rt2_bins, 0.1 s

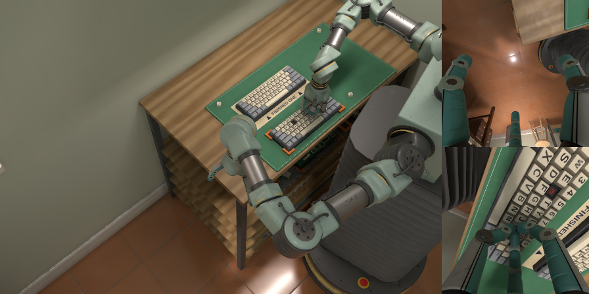R 392 -54 50, 1 0 -100, 97 -23 1, 2, tips 0 -8 147, 10 5 147, -7 3 146. L 401 433 246, 0 0 -100, 0 -100 0, 142, tips 0 82 147, 71 -41 147, -71 -41 147. Base. Camera 57 947 1386, 33 -43 -84, -82 -57 -4

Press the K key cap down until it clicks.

0 128 128 128 128 128 128 236 128 136 121 118 122 118 138 122 118 128 128 128 128 128 128 0 128 128 128 128 128 128 128 128 128 128 128 128
